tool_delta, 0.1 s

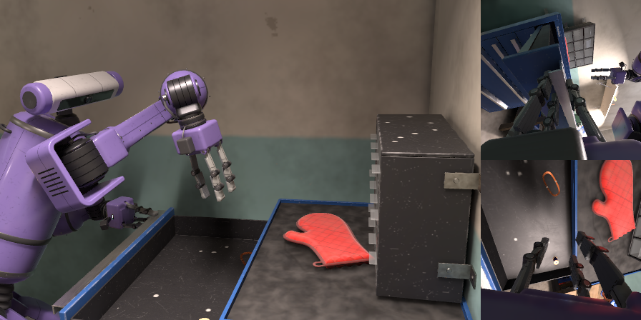R -80 379 1127, 24 97 -1, 84 -22 -50, 51. L -312 587 1468, 87 -1 -49, -1 -100 0, 23. Camera 666, -1 26 96, 100 4 0

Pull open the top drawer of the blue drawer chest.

R510496525505502450497 L502501498501500499477
